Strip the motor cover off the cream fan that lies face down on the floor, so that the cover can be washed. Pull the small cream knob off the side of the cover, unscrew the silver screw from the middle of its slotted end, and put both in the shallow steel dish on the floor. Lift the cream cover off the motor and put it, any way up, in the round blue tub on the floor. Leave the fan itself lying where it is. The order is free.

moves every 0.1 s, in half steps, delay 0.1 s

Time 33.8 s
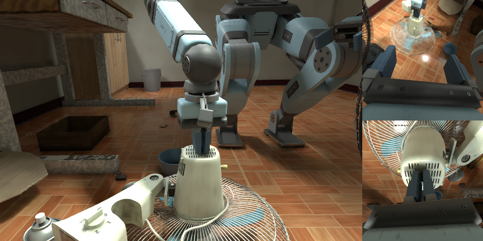C517 R508554361500600500401500484007e478452438 L599498403414542469465497594094e721467472

R502498499500548500510
R502498499500594500507
R502498499500608500500e503510510
R500500500500610500500
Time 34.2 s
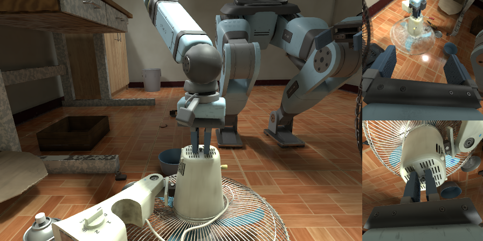C517 R509553361500600500408500538014e479453439 L600498403414542469465497594094e721467472

R498502501500610500500
R498500501498610501500
R498500501498610501500
R500500500500608500500
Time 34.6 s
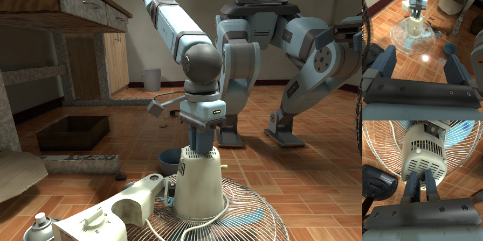C517 R508553361500600500467500594014e481457443 L600498403414542469465497594094e721467472

R501502502500608500500
R500500500500608500500
R500500500500608500500e512512509
R500500500500608500500
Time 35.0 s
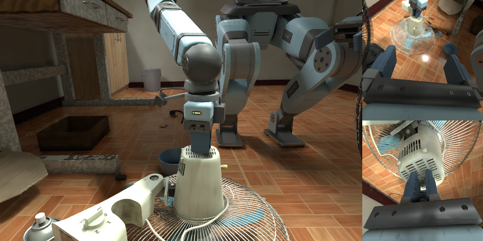C517 R509554361500600500547500588014e484460446 L600498403414542469465497594094e721467472

R500502500500610500500
R500502500500610500500
R500500500500608500500
R501500502500608500500
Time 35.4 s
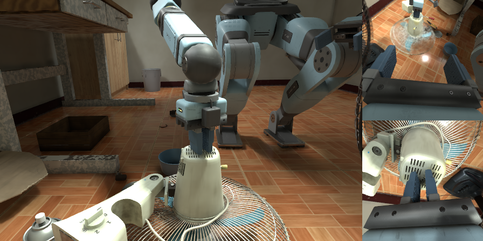C517 R509554361500600500597500524014e488464449 L600498403414542469465497594094e721467472

R500500500499608503500
R500500500501608502500
R500500500500608500500e521512509
R499500498498610501500
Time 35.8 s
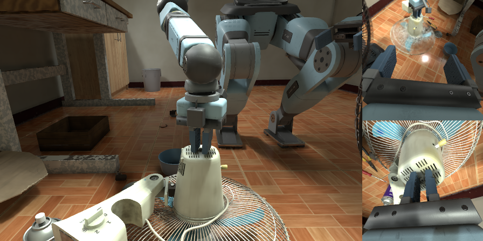C517 R508554361500600501583500444014e493468451 L600498403414542469465497594094e721467472

R500502500498610501500
R501502502500608500500
R502500499500608500500
R500500500498594501486
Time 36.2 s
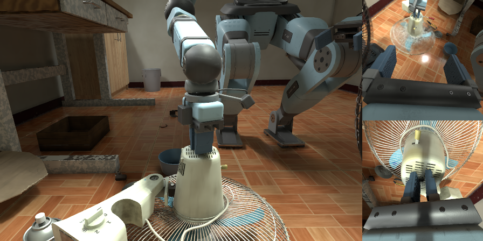C517 R509554361500600500514500401014e500471453 L600498403414542469465497594094e721467472

R500500500500516500500
R500498500500432500500e474490494
R497498499500398500500
R500498500500392500500
